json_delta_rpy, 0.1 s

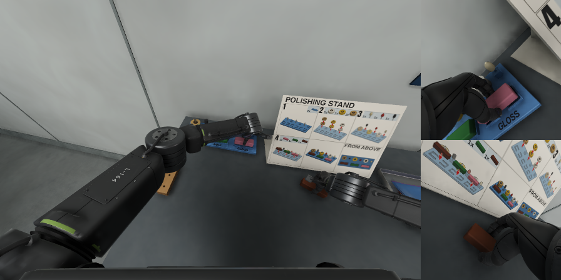R 363 -414 22, 0 0 -100, 78 -62 0, 41, tips 13 12 104, 20 66 106, 5 67 106, -8 34 55, -18 33 50. L 586 -169 46, -2 5 -100, -97 22 3, 25, tips 13 -20 105, 19 -58 105, 6 -58 104, -9 -36 47, -18 -35 42. Base. Head 0 48. Camera 132 -3 557, 67 0 -74, 0 -100 0

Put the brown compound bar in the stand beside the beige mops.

{"right": {"grip": 0.24, "thumb": {"thumb_x": 0.0, "thumb_y": 3.4, "thumb_z": 0.0}, "index": {"index_x": 0.0, "index_y": -4.5, "index_z": 0.0}, "middle": {"middle_x": -0.8, "middle_y": -4.5, "middle_z": 0.0}}, "left": {"position": {"x": 0.0, "y": -0.3, "z": -1.1}, "rotation": {"roll": -0.3, "pitch": 0.0, "yaw": 0.0}, "grip": 0.12}}
